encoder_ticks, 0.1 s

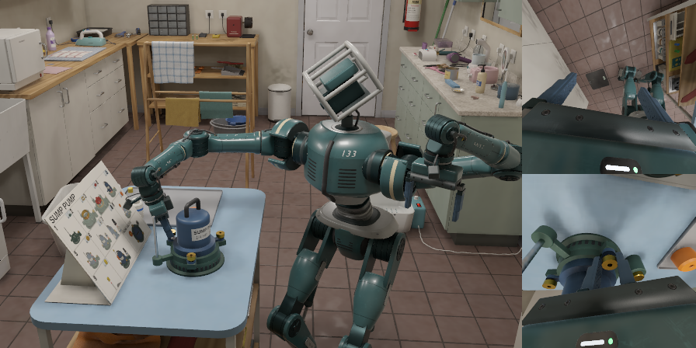R joints 94 52 -96 67 -73 99 -126, 503 -362 82, -24 19 -95, -62 -78 0, 27. L joints 168 70 -135 102 119 -115 29, 331 402 319, 0 0 -100, 0 -100 0, 110. Torso joints 323. Base. Camera 1560 784 924, -74 -55 -39, -59 80 0
3112,2636,959,2809,1220,3170,617,27,3962,2845,508,3212,3399,740,2374,110,323,0,0,2048

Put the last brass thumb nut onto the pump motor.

3111,2680,959,2851,1244,3115,804,18,3962,2845,508,3213,3399,741,2375,110,324,0,0,2048
